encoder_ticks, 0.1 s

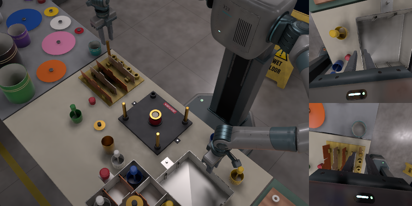R joints 84 91 -95 117 -95 80 -64, 409 -552 947, 0 0 -100, -100 0 0, 40. L joints 101 48 -122 111 -92 65 -31, 554 286 909, 0 0 -100, 100 -4 0, 27. Torso joints 757. Base. Camera 1089 481 2111, -40 -40 -82, -71 70 1
3003,3084,970,3375,971,2961,1319,40,3193,2593,661,3308,1005,2787,1696,27,757,0,0,2048

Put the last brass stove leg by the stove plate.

2972,3075,948,3369,942,2911,1328,40,3193,2593,661,3308,1005,2787,1696,27,757,0,0,2048
